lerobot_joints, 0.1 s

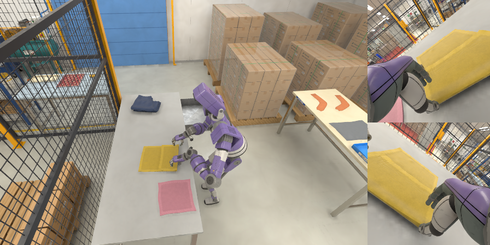R joints 17 20 -33 135 -18 -84 41, 384 -100 858, 16 -2 -99, 98 -7 16, 46, tips 15 16 124, 21 77 126, 4 77 125, -12 78 121. L joints 52 51 -65 132 4 -73 69, 417 118 858, 16 -3 -99, -98 14 -16, 46, tips 15 -16 125, 21 -77 125, 4 -77 125, -13 -78 121. Torso joints 457. Base. Camera 465 1112 2262, -8 -73 -68, -99 11 1
{"right_j1.pos": 16.9, "right_j2.pos": 19.7, "right_j3.pos": -33.5, "right_j4.pos": 135.1, "right_j5.pos": -18.0, "right_j6.pos": -84.1, "right_j7.pos": 40.6, "right_grip.pos": 48, "right_thumb_x.pos": 14.7, "right_thumb_y.pos": 16.3, "right_thumb_z.pos": 124.4, "right_index_x.pos": 21.1, "right_index_y.pos": 76.9, "right_index_z.pos": 125.6, "right_middle_x.pos": 3.9, "right_middle_y.pos": 77.1, "right_middle_z.pos": 125.2, "right_ring_x.pos": -12.4, "right_ring_y.pos": 78.0, "right_ring_z.pos": 121.4, "left_j1.pos": 51.6, "left_j2.pos": 51.0, "left_j3.pos": -65.3, "left_j4.pos": 131.7, "left_j5.pos": 3.7, "left_j6.pos": -72.8, "left_j7.pos": 68.5, "left_grip.pos": 48, "left_thumb_x.pos": 15.2, "left_thumb_y.pos": -16.2, "left_thumb_z.pos": 124.7, "left_index_x.pos": 21.1, "left_index_y.pos": -77.3, "left_index_z.pos": 125.3, "left_middle_x.pos": 4.2, "left_middle_y.pos": -77.0, "left_middle_z.pos": 125.3, "left_ring_x.pos": -12.7, "left_ring_y.pos": -78.0, "left_ring_z.pos": 121.5, "t1.pos": 456.8, "forward.pos": 0.0, "left.pos": 0.0, "turn_left.pos": 0.0}

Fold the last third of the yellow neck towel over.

{"right_j1.pos": 16.9, "right_j2.pos": 19.7, "right_j3.pos": -33.5, "right_j4.pos": 134.0, "right_j5.pos": -18.1, "right_j6.pos": -83.0, "right_j7.pos": 40.9, "right_grip.pos": 48, "right_thumb_x.pos": 14.8, "right_thumb_y.pos": 16.0, "right_thumb_z.pos": 124.4, "right_index_x.pos": 21.1, "right_index_y.pos": 76.9, "right_index_z.pos": 125.5, "right_middle_x.pos": 4.0, "right_middle_y.pos": 77.0, "right_middle_z.pos": 125.1, "right_ring_x.pos": -12.4, "right_ring_y.pos": 78.2, "right_ring_z.pos": 121.4, "left_j1.pos": 51.3, "left_j2.pos": 50.5, "left_j3.pos": -65.5, "left_j4.pos": 130.7, "left_j5.pos": 3.2, "left_j6.pos": -72.2, "left_j7.pos": 68.5, "left_grip.pos": 48, "left_thumb_x.pos": 15.4, "left_thumb_y.pos": -15.9, "left_thumb_z.pos": 124.7, "left_index_x.pos": 21.1, "left_index_y.pos": -77.5, "left_index_z.pos": 125.3, "left_middle_x.pos": 4.2, "left_middle_y.pos": -77.1, "left_middle_z.pos": 125.2, "left_ring_x.pos": -12.6, "left_ring_y.pos": -78.1, "left_ring_z.pos": 121.5, "t1.pos": 456.8, "forward.pos": 0.0, "left.pos": 0.0, "turn_left.pos": 0.0}
